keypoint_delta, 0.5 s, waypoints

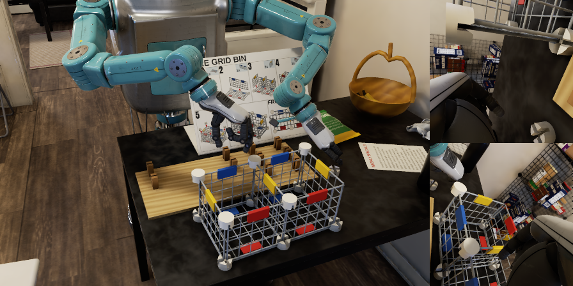R 44 483 739, 3 100 -2, 92 -4 -38, 33, tips 15 13 124, 15 80 125, 6 43 74. L 338 605 876, 57 80 20, -31 -2 95, 33, tips 15 -13 125, 15 -80 125, 6 -44 74. Camera 681, 0 54 84, 100 0 0

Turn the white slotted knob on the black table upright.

R500500500496501502504500498t500499500i500500500m500500500 L508540502512485510516484522t501500500i500500500m500500500
